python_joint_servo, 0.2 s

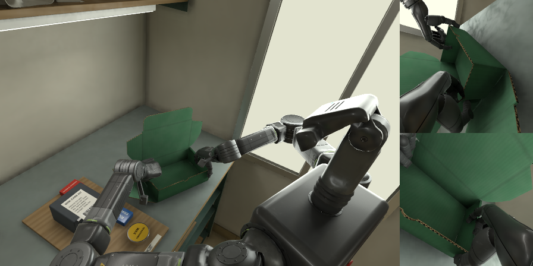R joints 84 34 -96 117 37 -87 89, 466 -97 899, 7 -8 -99, 100 -4 7, 48, tips 11 3 124, 16 87 125, 7 44 73, -10 40 66, -22 39 60. L joints 62 45 -68 96 81 -46 -62, 540 125 886, 53 -3 -85, 5 100 0, 0, tips 18 -38 107, 19 -51 109, 7 -45 63, -10 -43 56, -22 -42 50. Torso joints 289. Base. Camera -60 448 1621, 59 -56 -58, -60 -79 14
right.servo_j([1.457, 0.587, -1.672, 2.044, 0.650, -1.520, 1.550])
right.gripper.move(0.048)
right.move_thumb(0.011, 0.003, 0.124)
right.move_index(0.016, 0.087, 0.125)
right.move_middle(0.007, 0.044, 0.073)
right.move_ring(-0.010, 0.040, 0.066)
right.move_little(-0.022, 0.039, 0.060)
left.servo_j([1.089, 0.786, -1.179, 1.683, 1.413, -0.808, -1.075])
left.gripper.move(0.000)
left.move_thumb(0.018, -0.038, 0.107)
left.move_index(0.019, -0.051, 0.109)
left.move_middle(0.007, -0.045, 0.063)
left.move_ring(-0.010, -0.043, 0.056)
left.move_little(-0.022, -0.042, 0.050)
torso.move(0.289)
base.move(0.000, 0.000, 0.000)

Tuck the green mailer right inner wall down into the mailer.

right.servo_j([1.438, 0.576, -1.689, 2.012, 0.660, -1.503, 1.539])
right.gripper.move(0.044)
right.move_thumb(0.012, 0.009, 0.124)
right.move_index(0.010, 0.094, 0.123)
right.move_middle(0.006, 0.044, 0.078)
right.move_little(-0.021, 0.039, 0.060)
left.servo_j([1.094, 0.784, -1.178, 1.680, 1.415, -0.812, -1.075])
left.move_thumb(0.021, -0.061, 0.089)
left.move_index(0.025, -0.029, 0.088)
